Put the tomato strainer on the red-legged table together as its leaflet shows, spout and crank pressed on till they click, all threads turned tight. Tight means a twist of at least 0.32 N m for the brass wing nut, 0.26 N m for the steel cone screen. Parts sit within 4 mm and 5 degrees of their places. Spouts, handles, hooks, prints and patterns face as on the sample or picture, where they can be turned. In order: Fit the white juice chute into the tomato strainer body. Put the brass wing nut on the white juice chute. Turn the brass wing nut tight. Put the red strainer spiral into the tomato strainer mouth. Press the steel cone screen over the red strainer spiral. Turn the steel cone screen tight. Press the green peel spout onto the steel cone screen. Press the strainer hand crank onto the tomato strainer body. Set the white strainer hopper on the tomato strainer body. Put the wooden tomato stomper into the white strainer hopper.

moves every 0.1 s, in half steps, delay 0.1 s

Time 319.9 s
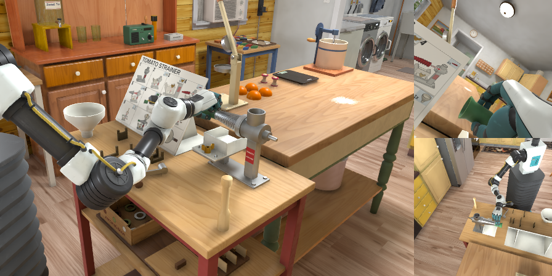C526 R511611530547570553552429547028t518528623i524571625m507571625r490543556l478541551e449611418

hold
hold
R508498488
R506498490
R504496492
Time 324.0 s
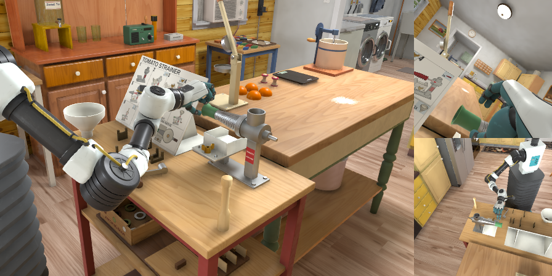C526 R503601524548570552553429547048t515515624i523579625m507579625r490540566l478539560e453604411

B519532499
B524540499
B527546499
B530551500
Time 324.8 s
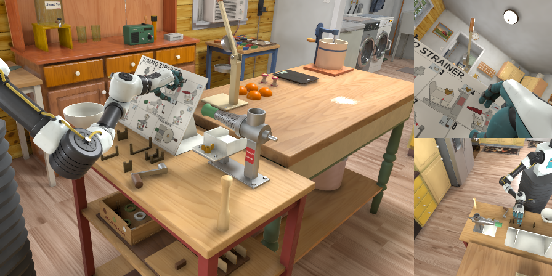C526 R474601556549570552553429546048t515515624i523579625m507579625r490540566l478539560e424604442

B534558499
B532555499
B530551500
B528546500
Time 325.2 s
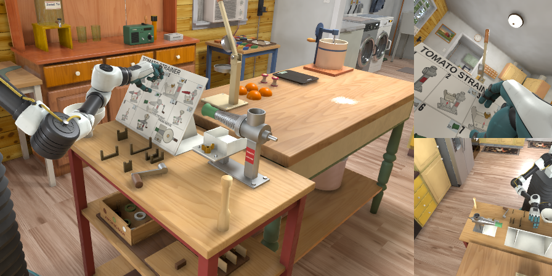C526 R455601577549570552553429546048t515515624i523579625m507579625r490540566l478539560e404604464

B524540499
B520534499
B516527500
B511519500
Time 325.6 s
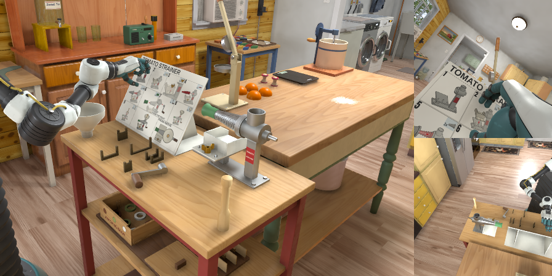C526 R441602593549570552553429546048t515515624i523579625m507579625r490540566l478539560e390603479

B506510500
hold
hold
hold
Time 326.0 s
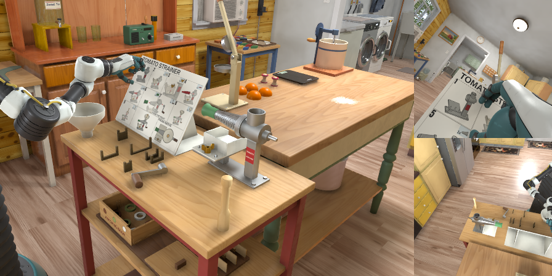C526 R436601598549570552553429546048t515515624i523579625m507579625r490540566l478539560e387603484

hold
hold
hold
hold
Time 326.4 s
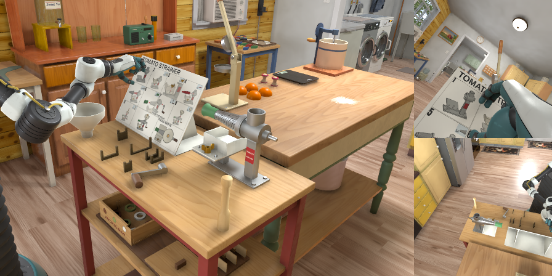C526 R437601597549570552553429546048t515515624i523579625m507579625r490540566l478539560e386604484

hold
hold
hold
R498498494502506504500t500505500i500496500m500496500
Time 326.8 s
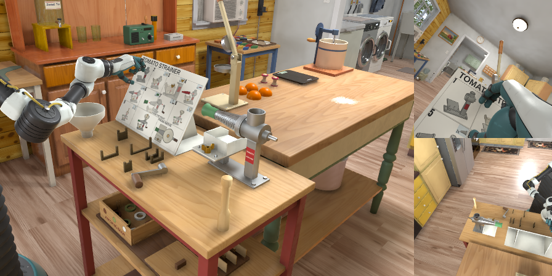C526 R437601597549570552553429546048t515515624i523579625m507579625r490540566l478539560e386604484

R501500486504514510500t500501500i500498500m500497500
R505504472505526518500t501512499i500495500m500495499r500500499l501501499
R510506460505536526500t500503500m500496500r500501500l501500500
R514508450507542530500t500503501i500496501m500496501r500500501
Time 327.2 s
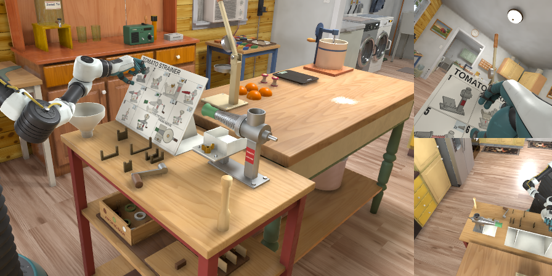C526 R438602594549573548563432539041t515519624i523576625m507575625r490540566l479539560e386604484

R520512445505546530500t499501501i500496501m500496501r500500501
R528518439501546528500i500496500m500495500
R534520435499544528500t500504500i500495500
R545524430495544526500t501514497i500492498m499493498r500500498l500501499
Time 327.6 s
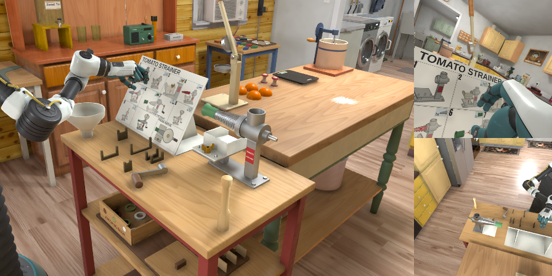C526 R442606582545582536584448512032t515523624i523570626m507570625r490540567l479539560e387602484

R553528424491544524500t500502500i500498500m500499500r500500499
R555532420487542522500t501510498i500495499m500495499r500500499l500500499
R557532420487542522500t499495501i500503501m500502501r500500501l500500501
R559530420487542524500
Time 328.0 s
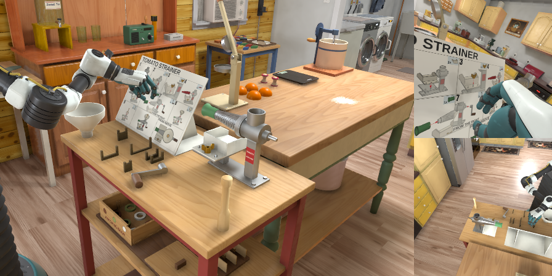C526 R453613565538591519592464486019t515531623i523565625m506565625r490540565l479539559e394590481

R559530420489542524500
R559530420487542522500
R559532418487540522500m500501500
R551534418489540522500
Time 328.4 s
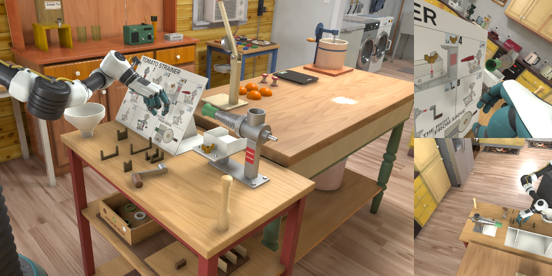C526 R466621547525597501589477460025t515527624i523567626m506567625r490540566l479539560e397586483

R545532416489542522500
R529532413491542524500
R511534412493542524500
R493530410493542522500
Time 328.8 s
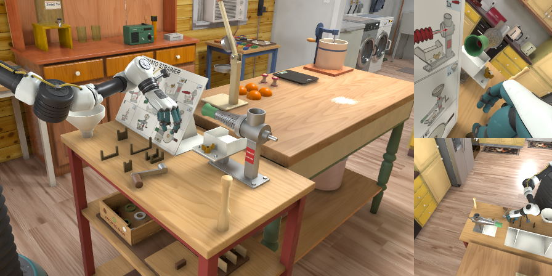C526 R475629529506599489576489436026t515527624i523567626m506567625r490540566l479539560e396590491

R479530407495544522500
R472528405495544522500
R469526411497540522500
R475518433497528516500
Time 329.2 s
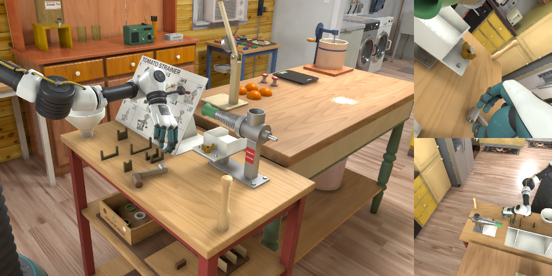C526 R472636509485598487553497415026t515527624i523567626m506567625r490540566l479539560e398588490

R482508457498518510500
R487502479500510504500
hold
hold
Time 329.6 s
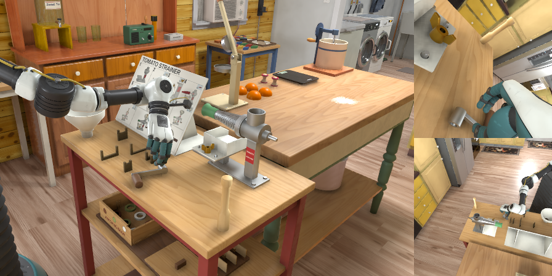C526 R468640499474596489539500408026t515527624i523567626m506567625r490540566l479539560e398585488

hold
hold
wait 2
R492496500
hold
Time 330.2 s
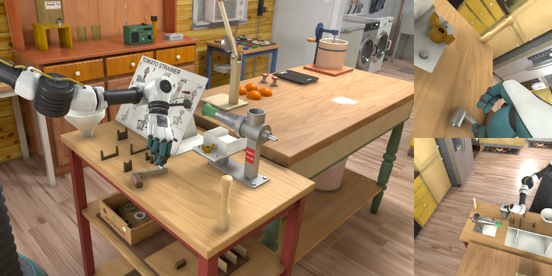C526 R468640499475596490539500408026t515527624i523567626m506567625r490540566l479539560e398585488

R494494498
hold
hold
R492510500
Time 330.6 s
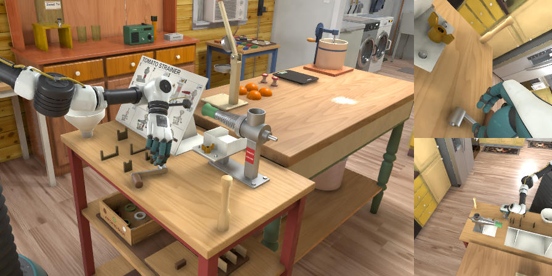C526 R468639499475596489539500408026t515527624i523567626m506567625r490540566l479539560e398584487

R492524498
R490528498
R488524498
R488520496498500500500
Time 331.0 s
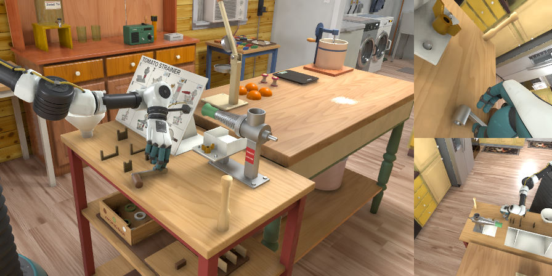C526 R467645499474596490539500408026t515527624i523567626m506567625r490540566l479539560e397587488

R490518496t500504500i500494500m500495500
R490512498
R492506498t500504500i500494500m500495500
Rt500504500i500494500m500495500
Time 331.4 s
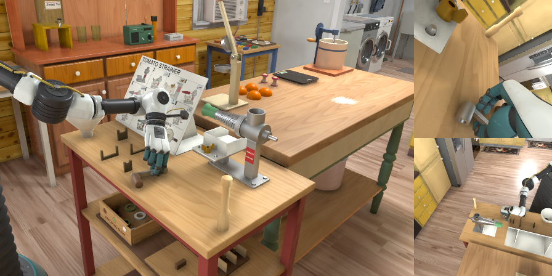C526 R466649498474596489539500408018t515530624i523562626m506563625r490540566l479539560e396590489

Ri500494500m500495500
Rt500503500i500494500m500495500
Rt500504501i500493500m500495500
Rt500504500i500494499m500495500
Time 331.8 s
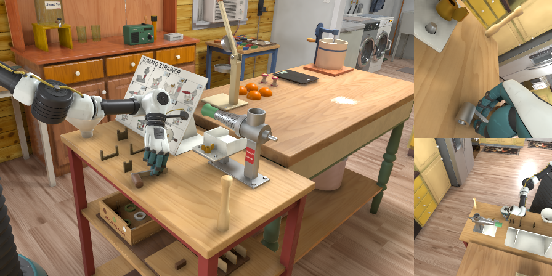C526 R466649498474596489539500408008t515533624i524556626m506557625r490540566l479539560e396590488

Rt500501500i500498499m500495500
Rt500505498i499496498m500498499
Rt501514496i498493498m500496497r500500498l500500498
Rt502521493i498490497m500493496r500500497
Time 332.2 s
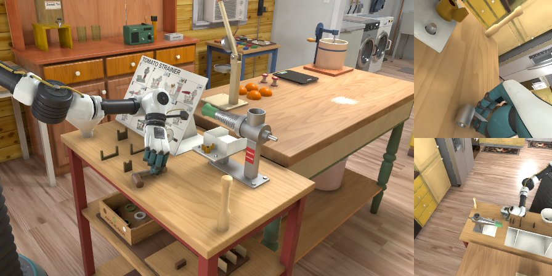C526 R466649498474596489539500408005t515534625i524553626m506554626r490540566l479539560e396590488

Rt503523492i497488496m499491495l501500497
R494490500i497488495r500500497
R494484500r500500497l501501497
R496472498r500500497
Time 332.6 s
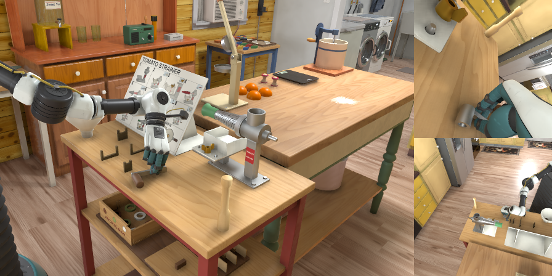C526 R466648498474596489539500408002t514536625i524552626m506554625r490540563l479540557e396590488

R496464498
R496458500r500500497l500500498
R494460500
R494468500
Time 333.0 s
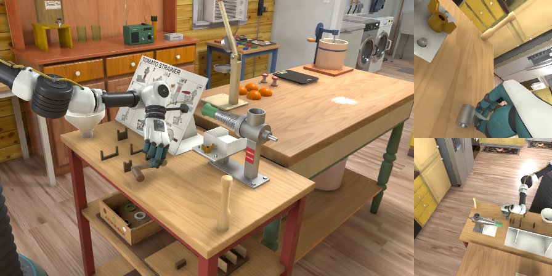C526 R466642498475596489539500408002t514536625i524552626m506554625r491540559l479540554e398585485

R494478498r499501498l500500498
hold
R496492498
Rr500501499l500501499
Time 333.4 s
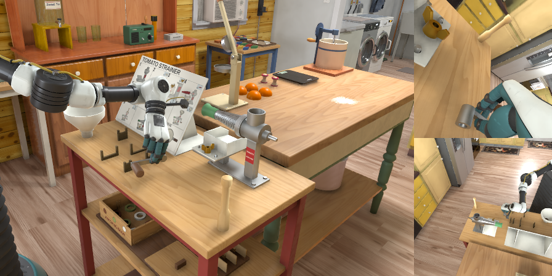C526 R466639498475596489539500408002t514536625i524552626m506554625r490541557l479540552e399580482

hold
R494494500500498500500
R496488506500496498500r500502499
R497480516498492494500
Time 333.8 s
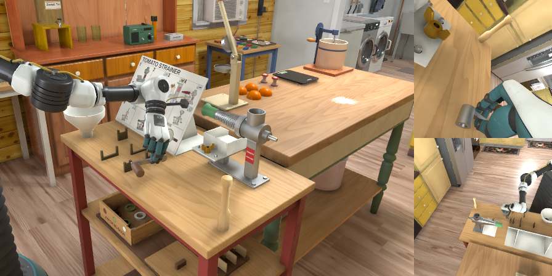C526 R466639498475596489540500408002t514536625i524552626m506554625r490542556l478541551e399580482

R499468532496482488500
R500458544493476482500
R502450550493472480500
R502450552493470480500
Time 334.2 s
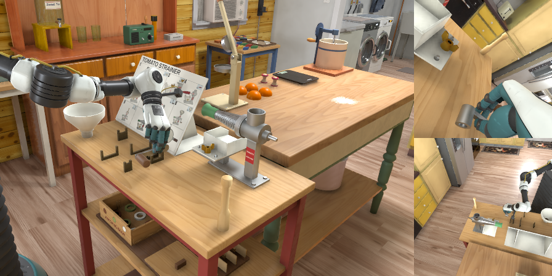C526 R468632506486598482551492415002t514536625i524552626m506554625r490543556l478541551e400576481

R502446554495470478500
R502444554497474476500e504496500
R504438556497476472500e500508504
R502436558501478472500e500518506
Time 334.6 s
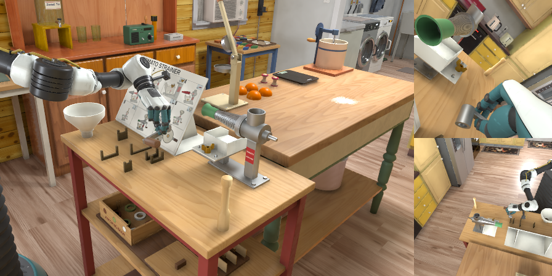C526 R470621517507597478565479427002t514536625i524552626m506554625r490543556l478541551e401572480

R504436556505484472500e493538516
R506438554511492472500
R508452552517500477500
R510458550523508483500
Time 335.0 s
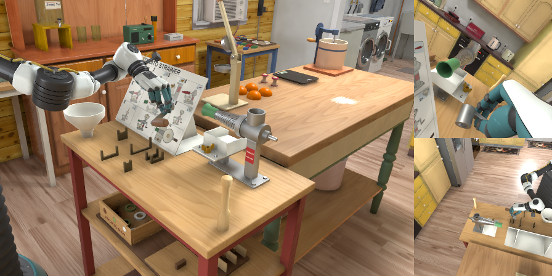C526 R472608530529594485567468433002t514536625i524552626m506554625r490543556l478541551e400579484

R512464548529514487500
R512464548531516487500
R508452550527516483500t505522492
R504440550521516479500
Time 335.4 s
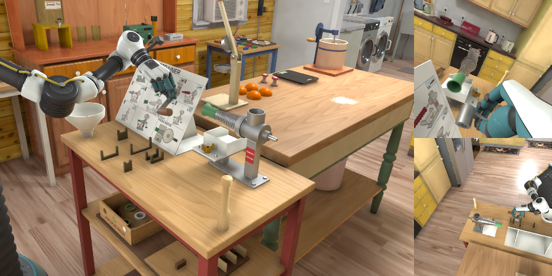C526 R476600541538593500557477421002t514536625i524552626m506554625r490543556l478541551e397590498

R498444542515512481500
R495458528509508484500
R496476512504504490500
R498490502
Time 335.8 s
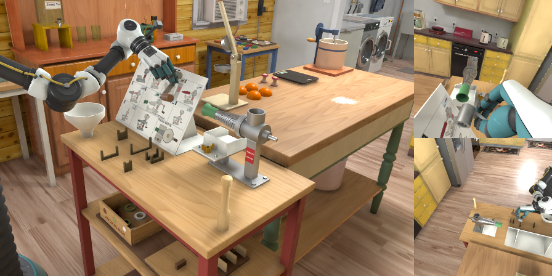C526 R476590549549587506547479414002t515536625i524552626m506554625r490543556l478541551e394593514

hold
hold
hold
hold
hold
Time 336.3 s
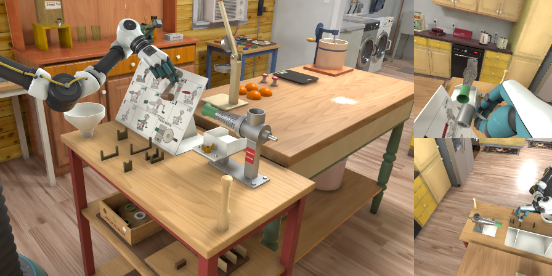C526 R476590549550586506547479414002t515536625i524552626m506554625r490543556l478541551e394593514

R498496498
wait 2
R498496500
hold
B500499499
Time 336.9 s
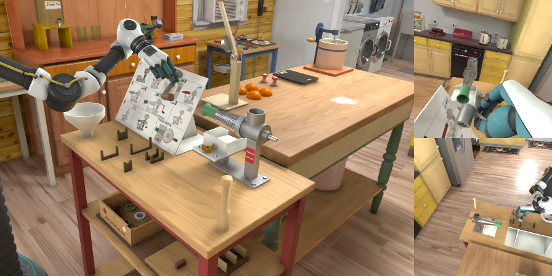C526 R477590549550586506547479414002t515536625i524552626m506554625r490543556l478541551e394593514

B499495497
Ri496487495m500490495 B497490494
B496484490
B495479486
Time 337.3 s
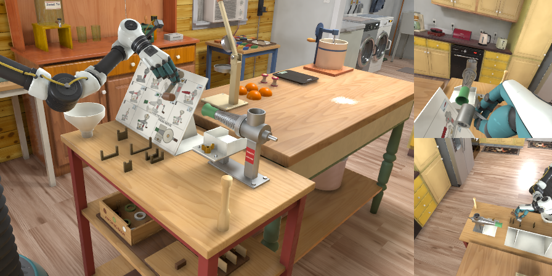C526 R478590547550586505546478414002t515536625i524553626m506554625r490543556l478541551e396593512

B494474483
B493470481
B492466478
B491463476
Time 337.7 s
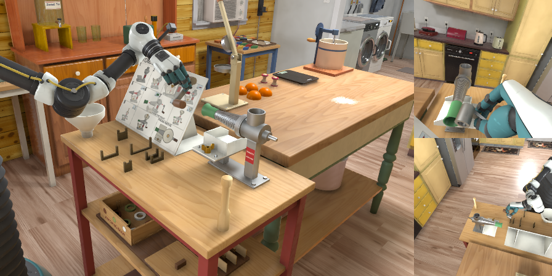C526 R490590531550586503542479412002t515536625i524553626m507554625r490543556l478541551e406593501

B490461474
B489459473
B488457472
B489456472
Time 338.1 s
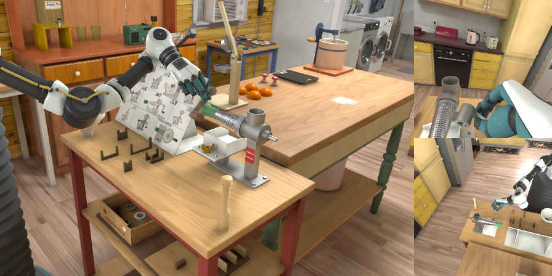C526 R506590505550586499535479409002t515536625i524553626m507554625r490543556l478541551e419593482

B489456471
B489458472
B489459473
B490462475
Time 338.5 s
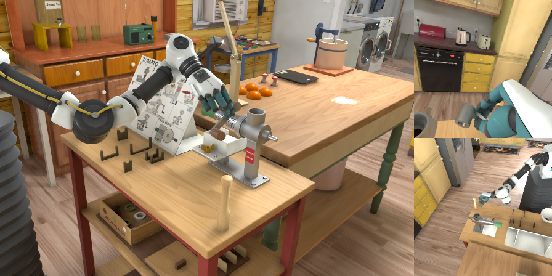C526 R521590475550587495527479406002t515536625i524553626m507554625r490543556l478541551e432593459

B491464476
B492468478
B493471481
B494475484
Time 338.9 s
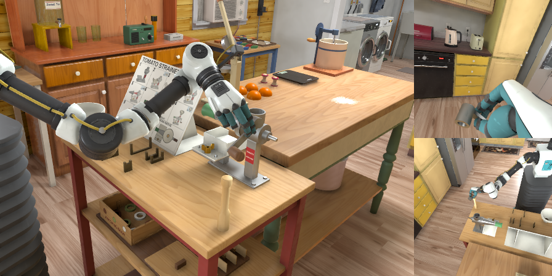C526 R531590448549586491520479404002t515536625i524553626m507554625r490543556l478541551e442593439

B495480488
B497485491
B498491494
hold
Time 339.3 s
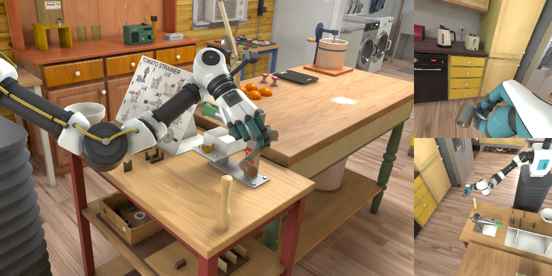C526 R536590433549586489516479404002t515536625i524553626m507554625r490543556l478541551e447593428

hold
hold
hold
R500498496500502500500
